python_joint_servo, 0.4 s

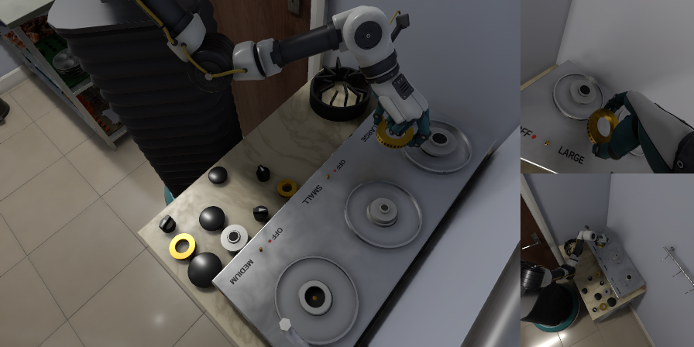R joints 25 11 81 -16 -79 43, 551 -382 148, 1 -1 -100, 70 -72 1, 67, tips 15 6 124, 24 87 125, 6 88 125, -10 42 56, -22 42 51. Torso joints 449. Base. Camera 299 -801 683, -6 53 -84, 99 -3 -9
arm.servo_j([0.439, 0.187, 1.420, -0.276, -1.372, 0.745])
arm.gripper.move(0.067)
arm.move_thumb(0.015, 0.006, 0.124)
arm.move_index(0.024, 0.087, 0.125)
arm.move_middle(0.006, 0.088, 0.125)
arm.move_ring(-0.010, 0.042, 0.056)
arm.move_little(-0.022, 0.042, 0.051)
torso.move(0.449)
base.move(0.000, 0.000, 0.000)

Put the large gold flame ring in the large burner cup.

arm.servo_j([0.729, 0.180, 0.904, -0.178, -1.043, 0.521])
arm.gripper.move(0.052)
arm.move_thumb(0.016, 0.023, 0.124)
arm.move_index(0.023, 0.077, 0.125)
arm.move_middle(0.006, 0.080, 0.124)
arm.move_ring(-0.011, 0.042, 0.056)
arm.move_little(-0.021, 0.041, 0.051)
